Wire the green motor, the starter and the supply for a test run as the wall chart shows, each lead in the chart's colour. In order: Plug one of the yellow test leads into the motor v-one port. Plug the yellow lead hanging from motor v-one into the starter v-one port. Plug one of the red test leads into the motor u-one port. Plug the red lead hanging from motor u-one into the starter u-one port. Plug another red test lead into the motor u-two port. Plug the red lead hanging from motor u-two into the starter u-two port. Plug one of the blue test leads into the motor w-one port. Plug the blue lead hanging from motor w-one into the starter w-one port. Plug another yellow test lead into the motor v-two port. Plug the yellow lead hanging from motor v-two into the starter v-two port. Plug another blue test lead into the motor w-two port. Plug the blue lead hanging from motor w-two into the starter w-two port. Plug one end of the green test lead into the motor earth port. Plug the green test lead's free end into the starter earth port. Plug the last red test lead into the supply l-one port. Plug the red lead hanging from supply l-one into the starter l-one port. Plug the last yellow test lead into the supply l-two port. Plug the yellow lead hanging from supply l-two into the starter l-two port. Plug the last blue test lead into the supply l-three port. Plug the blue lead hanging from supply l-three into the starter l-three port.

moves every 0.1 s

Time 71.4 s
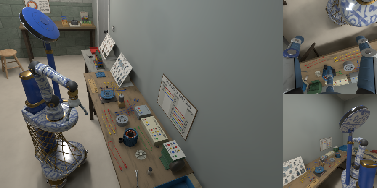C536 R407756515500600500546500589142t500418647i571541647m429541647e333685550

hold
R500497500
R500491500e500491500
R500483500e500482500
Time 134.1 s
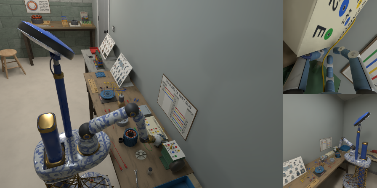C536 R591812510578550537545414522016t500485646i515509646m487507647e511705480

Rt500504500i496498500m505498500
Rt500504500i496498500m505497500
Rt500504500i496498500m505497500
Rt500504500i496497500m505497500
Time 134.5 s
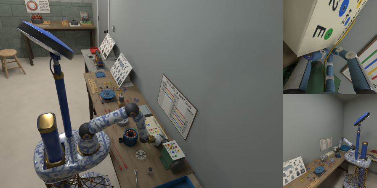C536 R591812510578550537545414522007t500489646i511507646m491505647e511705480

Rt500504500i496497500m505497500
Rt500505500i495497499m505497499
Rt500505500i494496499m506496499
Rt500506500i493496499
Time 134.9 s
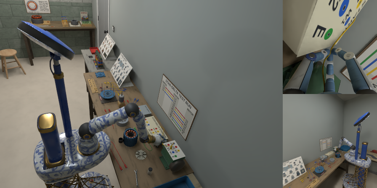C536 R591812510578550537545414522001t500492648i509505648m495503648e511705480

Rt500502499m503498498
Rt500504498i495497497m505497497
Rt500515492i481489488m519489488
Rt500525484i470483475m531482475
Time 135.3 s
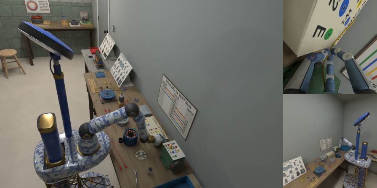C536 R591812510578550537545414522000t500494648i507505648m496503648e511705480

Rt500531478i464479465m537478464
R499499500
R499497501i466480467
R497493502
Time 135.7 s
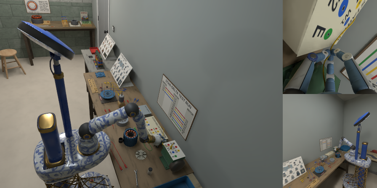C536 R591812510578550537545414522000t500495647i506503647m496504648e511704480

R495487503
R492482504
R490478506
R491481505
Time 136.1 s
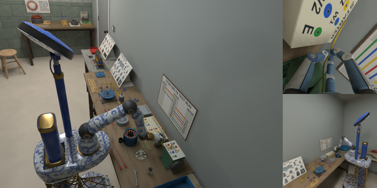C536 R588805512578550537545413522000t500495647i506504647m496504648e507698480

R495490503
hold
R501500500
hold
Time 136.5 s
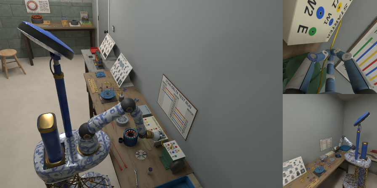C536 R587802513578550537545414522000t500495647i506504647m496504648e505696481

hold
R500489500499506498500
R500478501499513494500
R500472504499518490500
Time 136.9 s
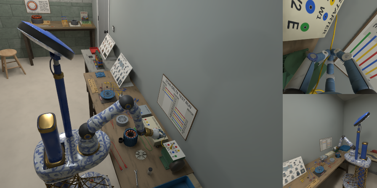C536 R587796513584546528543411517000t500495647i506504647m496504648e502693485

R502472506499521488500
R503475508500522485500
R503479510501522482500
R504483511502521480500
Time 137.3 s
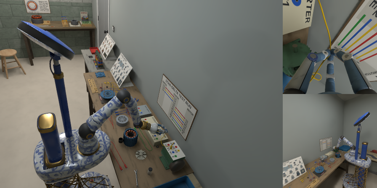C536 R589786516597526501526404505000t500495647i506503647m496504648e496694500

R505485511503519480500
R504488509502514483500
R502491507501510487500
R500495504501505492500
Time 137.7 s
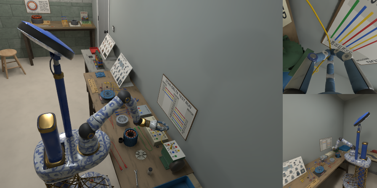C536 R590781519599505484505400500000t500495647i506503647m496504648e496703511

hold
hold
hold
R504500500t500529479m536477464
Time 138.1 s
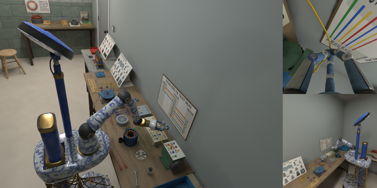C536 R590780519599504484504400499000t500495647i506503647m496504648e496704512

R508501499t500521485i474485477m527483475
R512501497t500504495i492495492m508494491
R513500497t500491499i505503498m492503497
R513500498500500500500t500489500i508505500m490504499
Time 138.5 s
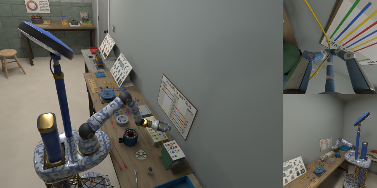C536 R595781518599504484504400499002t500490646i508504645m493505646e498706511

R511500499t500490501i508505501m490505500
R507500499t500496501i505503501m495503501
Ri501501500
Rt500501500i499499500m501499500
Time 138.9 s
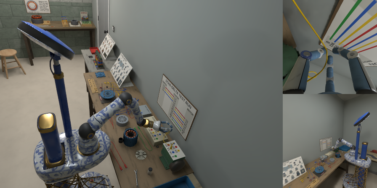C536 R597781518599504483504400499017t500483647i514508646m486508646e499707511

Rt500506498i493496497m507496497
R500499500500500499500t500509496i488493494m511493494
R500493500500499497500t500508496m510494495
R499486500499499494500t500503499i496498499m504498499
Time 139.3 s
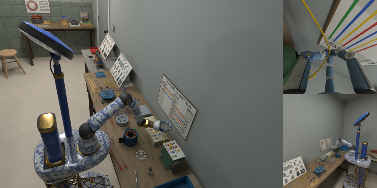C536 R597779518599501484501400500000t500491644i506503643m493503643e499707511

R499479499499498491500t500499501i500501501m500501501
R500475500499497490500i501501501m499502501
R500473501499497490500t500499501i501501501m499501501
R499472502499498490500t500499501i502501501m498501501
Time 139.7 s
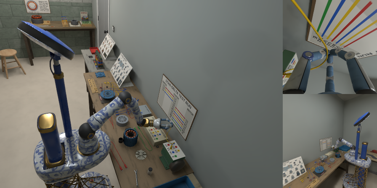C536 R597768518598487488487401501003t500489645i508504644m492504644e498705511

R498473503499499491500t500499501i502501501m498501501
R498473504499499493500t500496501i505503502m495503502
R498472506499499494500t500496501i505503502
R498472507499499495500
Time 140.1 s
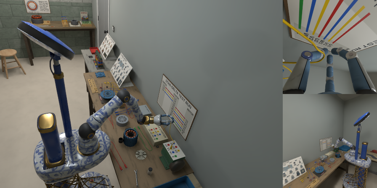C536 R596756520597477490478403502012t500485646i512507646m488507646e495702511

R497473508500499496500
R497474508
R497473508500500498500
R497474508499500498500
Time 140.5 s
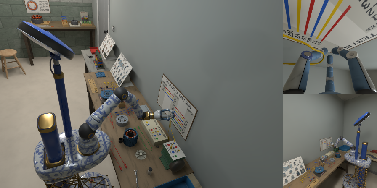C536 R595746523596475490475403502014t500485647i513507647m487507646e490696510

R497479507499500498500
R498484505500499498500
R499492503
R500497501
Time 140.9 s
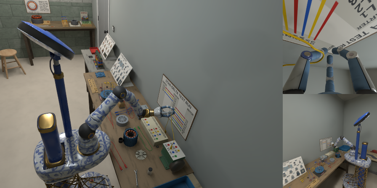C536 R594739525596472491472404503014t500485647i513507647m487507646e488693509

hold
hold
hold
Rt500504500i497499500m503499500
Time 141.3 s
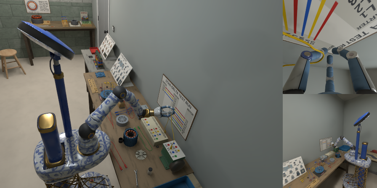C536 R594739525596472491472404503014t500485647i513507647m487507646e488693509

Rt500504498i495498498m504498498
Rt500513494i484491491m515491491
Rt500502499i498499499m502499499
Rt500509496i490494494m510494494
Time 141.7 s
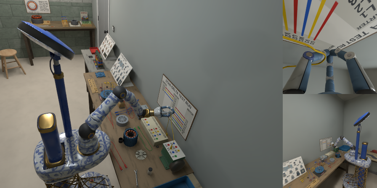C536 R594739525596472491472404503001t500491645i507504644m493504644e488693509

Rt500498502i503502503m497502503
Rt500504498i494497497m505497497
Rt500513492i482490488m517490488
R499498499500500501500t500501499i498499499m502499499
